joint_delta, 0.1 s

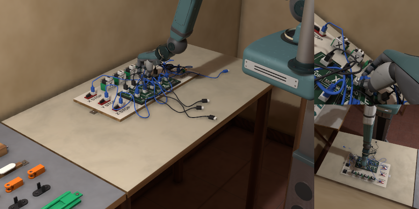R joints -10 69 93 -33 4, 680 132 53, 22 9 -97, 97 12 23, 0, tips 14 36 125, 17 57 126, 7 45 63. Torso joints 836. Base. Camera -654 1175 867, 67 -56 -49, -65 -76 -1

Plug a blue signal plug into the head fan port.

R500499511489501499t502516495i501486495 B500500500
